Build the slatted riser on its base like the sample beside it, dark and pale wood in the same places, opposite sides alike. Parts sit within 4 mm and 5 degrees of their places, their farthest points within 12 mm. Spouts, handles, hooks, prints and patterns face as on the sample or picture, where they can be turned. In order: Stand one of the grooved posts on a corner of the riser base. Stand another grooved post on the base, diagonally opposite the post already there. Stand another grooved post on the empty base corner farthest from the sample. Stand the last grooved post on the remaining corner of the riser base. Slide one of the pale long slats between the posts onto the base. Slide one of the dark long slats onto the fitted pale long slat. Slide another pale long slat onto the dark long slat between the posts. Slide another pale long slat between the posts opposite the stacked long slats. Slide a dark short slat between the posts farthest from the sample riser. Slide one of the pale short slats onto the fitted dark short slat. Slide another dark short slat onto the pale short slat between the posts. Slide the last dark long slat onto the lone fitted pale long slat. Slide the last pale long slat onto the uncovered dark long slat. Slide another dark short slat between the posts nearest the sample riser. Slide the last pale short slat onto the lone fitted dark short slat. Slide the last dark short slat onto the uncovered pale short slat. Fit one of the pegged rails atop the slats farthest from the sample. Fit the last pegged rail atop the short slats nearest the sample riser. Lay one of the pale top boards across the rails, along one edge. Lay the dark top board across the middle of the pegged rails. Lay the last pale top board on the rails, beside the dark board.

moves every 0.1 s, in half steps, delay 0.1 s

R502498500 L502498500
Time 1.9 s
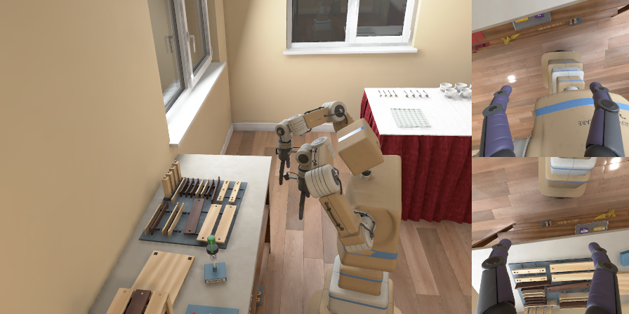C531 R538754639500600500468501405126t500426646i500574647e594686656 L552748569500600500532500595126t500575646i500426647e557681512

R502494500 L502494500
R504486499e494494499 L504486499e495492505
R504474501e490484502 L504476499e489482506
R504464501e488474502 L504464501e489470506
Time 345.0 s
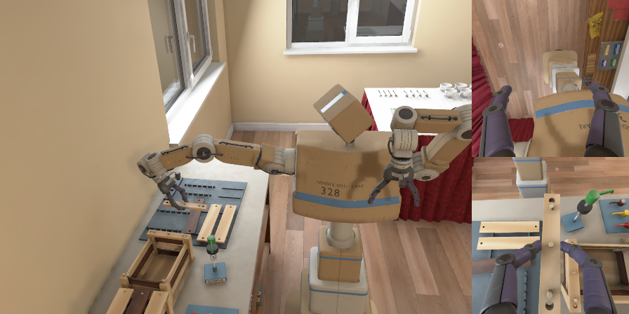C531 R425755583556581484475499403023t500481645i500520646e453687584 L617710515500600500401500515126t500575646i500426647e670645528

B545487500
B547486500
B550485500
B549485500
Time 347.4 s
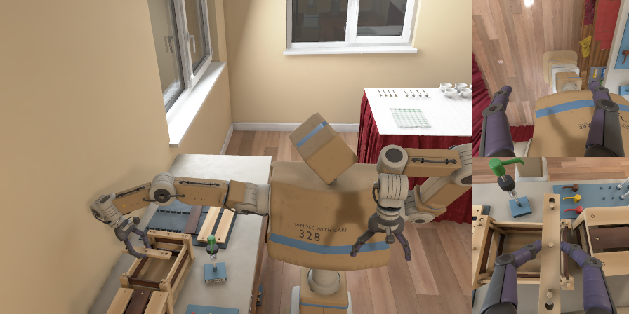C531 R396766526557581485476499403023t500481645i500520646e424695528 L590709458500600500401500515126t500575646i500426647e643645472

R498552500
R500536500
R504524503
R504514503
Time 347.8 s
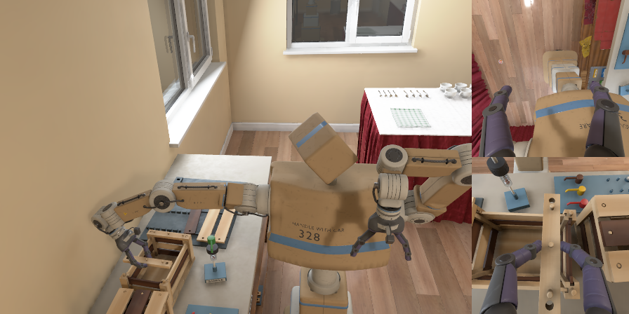C531 R395774526557581486476500403023t500481645i500520646e424700530 L590709458500600500401500515126t500575646i500426647e643645472

R504510501
R504506501
R504502503
R504500503
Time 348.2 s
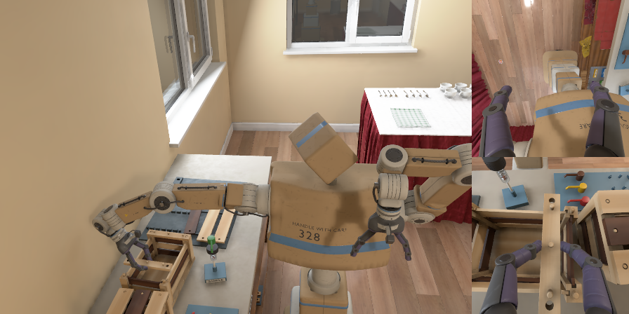C531 R395777526557581485476499403023t500481645i500520646e423702530 L590709458500600500401500515126t500575646i500426647e643645472

hold
hold
R506496503
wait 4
R506496501
hold
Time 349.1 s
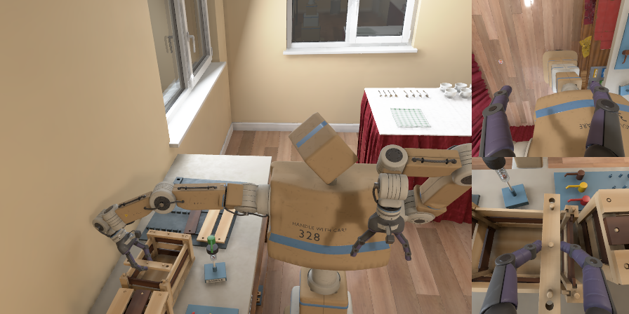C531 R395778526557581485476499403023t500481645i500520646e423703530 L590709458500600500401500515126t500575646i500426647e643645472

hold
R502496488
R499496473
R497498461500502500500
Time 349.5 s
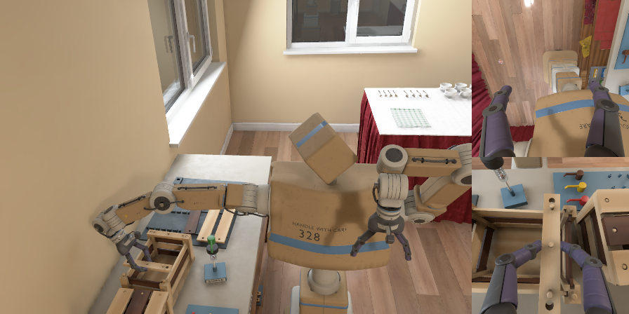C531 R395778523557581485476499403023t500481645i500520646e423703529 L590709458500600500401500515126t500575646i500426647e643645472

R496500456
R497500463
R497500473
R500502488
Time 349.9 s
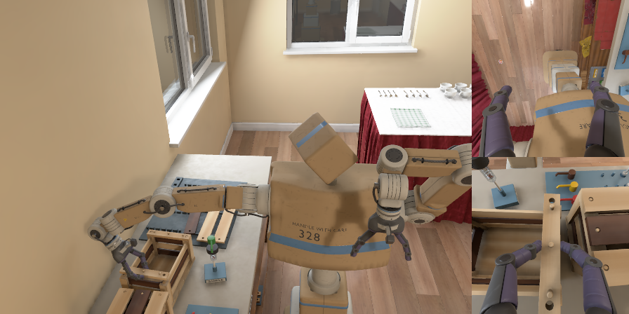C531 R393779514557581486475500403023t500481645i500520646e423706527 L590709458500600500401500515126t500575646i500426647e643645472

R505504497
hold
hold
hold
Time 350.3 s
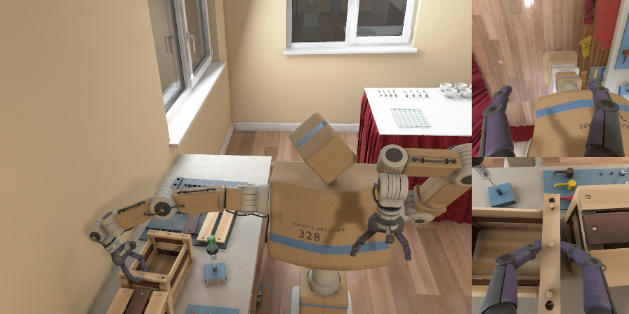C531 R393780514557581485475500403023t500481645i500520646e423707527 L590709458500600500401500515126t500575646i500426647e643645472

R506498503500500502500
R506502503499500504500
R504504503
R506506501
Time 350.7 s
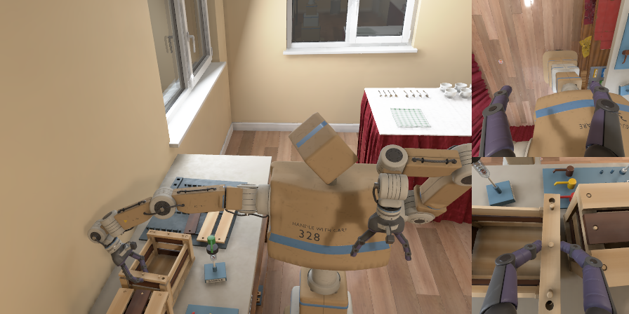C531 R393781514555582485475499403023t500481645i500520646e423706528 L590709458500600500401500515126t500575646i500426647e643645472

R506508503
R505510505
R504496501
hold
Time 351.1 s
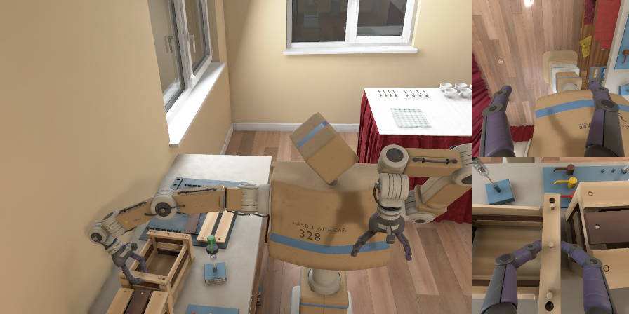C531 R393782514555582485475499403023t500481645i500520646e423708528 L590710458500600500401500515126t500575646i500426647e643645472

hold
hold
hold
hold
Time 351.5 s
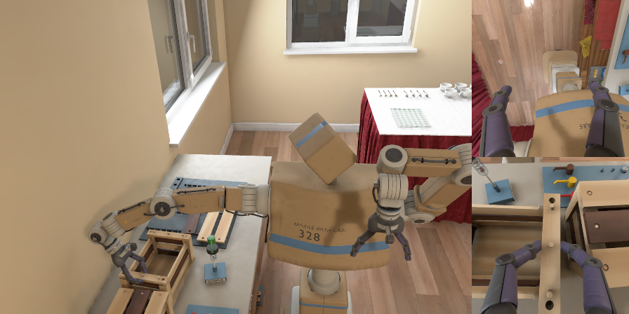C531 R393782514555582485475499403023t500481645i500520646e423707528 L590709458500600500401500515126t500575646i500426647e643645472

Rt500520492i500469485
Rt500506498i500490497
Rt500499500i500501500
Rt500497500i500503500
Rt500495500i500505500
Rt500494500i500506500
Rt500495500i500504500
